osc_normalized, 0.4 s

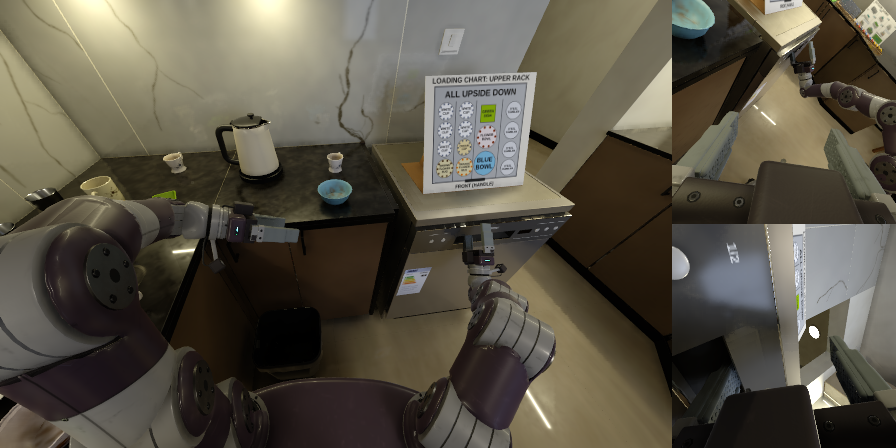R 588 -491 805, 81 -4 59, -59 1 81, 94. L 399 113 997, 30 -85 -42, -78 -47 40, 94. Base. Head 0 43. Camera 33 -5 1359, 73 0 -69, 0 -100 0

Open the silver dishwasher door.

[-0.230, -0.027, -0.021, 0.002, 0.009, 0.002, -1.00, -0.014, 0.003, 0.006, 0.000, 0.000, 0.000, -1.00, -0.003, 0.000, -0.003, 0.000, 0.000]
